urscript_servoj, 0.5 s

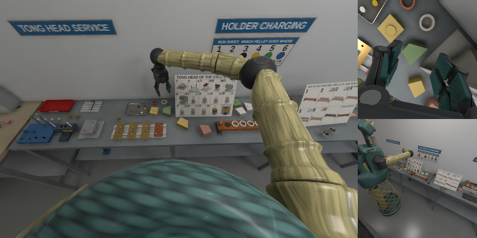R joints 91 -2 79 72 -85 -81 35, 749 276 1040, -2 -2 -100, 63 -78 0, 60. Torso joints 805. Base. Camera 121 17 1643, 57 14 -81, 23 -97 0
servoj([1.5886, -0.0435, 1.3765, 1.2563, -1.4782, -1.4188, 0.6094])
rq_move(119)
set_torso([0.805])
set_base([0.000, 0.000, 0.0000])

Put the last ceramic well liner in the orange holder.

servoj([1.5154, -0.1356, 1.3456, 1.0487, -1.5047, -1.3745, 0.6700])
rq_move(114)
set_torso([0.800])
set_base([0.000, 0.000, -0.0001])
